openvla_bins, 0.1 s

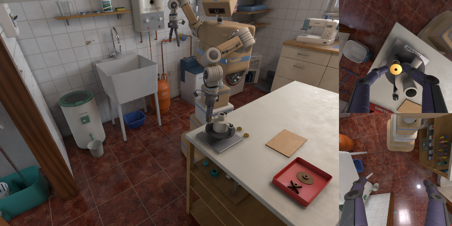R 34 -509 1349, 5 83 55, 39 49 -78, 126, tips 0 -74 146, 0 74 147. L 204 23 955, 5 84 54, 37 -52 77, 33, tips 0 25 146, 0 -24 146. Base. Camera 702, -5 -84 -55

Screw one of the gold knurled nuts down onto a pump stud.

128 128 128 128 128 128 255 128 128 128 128 128 128 128 128 128 128 128 128 49 128 128 128 128 128 128 128 128 128
